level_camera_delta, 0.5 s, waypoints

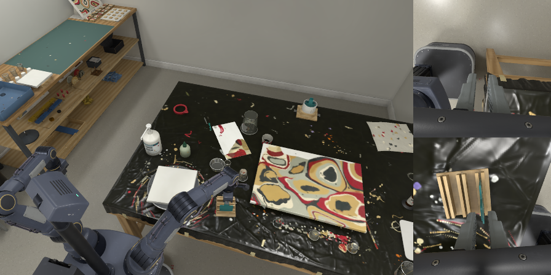R 99 1291 737, 0 100 0, -5 0 -100, 16. L -756 1219 816, 0 100 0, 29 0 96, 16. Base. Camera 1441, 0 74 68, 100 1 0

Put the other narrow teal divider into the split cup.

R499534499500499499500 L500500500 B500500500
